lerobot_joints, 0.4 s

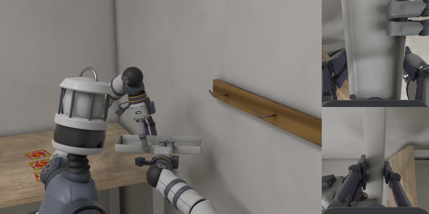R joints 110 31 107 133 -153 -46 163, 374 113 1109, 50 86 -1, -1 -1 -100, 28. L joints 150 45 101 101 -57 -111 37, 332 179 1115, 19 -10 -98, -50 -87 -1, 99. Torso joints 401. Camera -219 -1277 1667, 37 89 -27, 92 -38 -1
{"right_j1.pos": 110.0, "right_j2.pos": 30.9, "right_j3.pos": 107.2, "right_j4.pos": 133.4, "right_j5.pos": -153.3, "right_j6.pos": -46.0, "right_j7.pos": 162.8, "right_grip.pos": 24, "left_j1.pos": 149.9, "left_j2.pos": 44.7, "left_j3.pos": 101.3, "left_j4.pos": 100.7, "left_j5.pos": -56.8, "left_j6.pos": -111.3, "left_j7.pos": 37.1, "left_grip.pos": 83, "t1.pos": 401.4}

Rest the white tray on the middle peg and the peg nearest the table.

{"right_j1.pos": 109.5, "right_j2.pos": 30.8, "right_j3.pos": 107.4, "right_j4.pos": 133.5, "right_j5.pos": -153.9, "right_j6.pos": -45.9, "right_j7.pos": 163.0, "right_grip.pos": 20, "left_j1.pos": 149.7, "left_j2.pos": 45.0, "left_j3.pos": 101.3, "left_j4.pos": 100.8, "left_j5.pos": -56.6, "left_j6.pos": -111.0, "left_j7.pos": 37.1, "left_grip.pos": 100, "t1.pos": 401.4}
